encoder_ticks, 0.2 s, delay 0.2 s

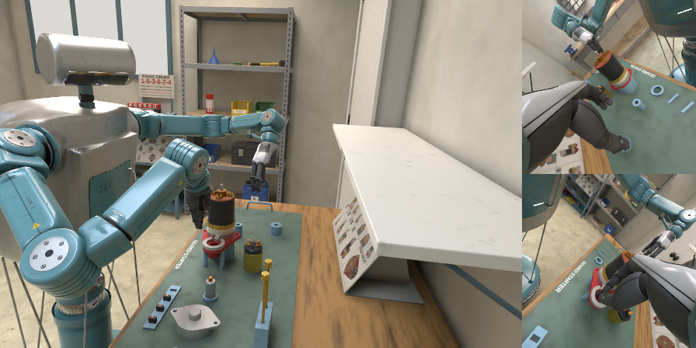R joints 68 36 -44 114 89 -87 -22, 437 -90 961, 0 3 -100, 2 100 3, 0, tips 16 38 124, 17 57 125, 7 45 62. L joints 93 44 -71 78 114 -84 -61, 543 206 973, 0 0 -100, 9 100 0, 71, tips 16 -4 124, 24 -90 125, 7 -90 125. Torso joints 238. Base. Camera 689 -817 1327, -13 95 -30, 99 15 4
2819,2454,1547,3341,3061,1063,1795,0,16,38,124,17,57,125,7,45,62,3104,2550,1244,2940,3343,1090,1357,71,16,-4,124,24,-90,125,7,-90,125,238,0,0,2048

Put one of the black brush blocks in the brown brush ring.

2967,2314,1533,3214,3070,1017,1862,0,16,45,121,17,50,123,7,45,62,3104,2550,1244,2940,3344,1090,1356,71,15,-4,124,23,-89,125,7,-91,125,238,0,0,2048
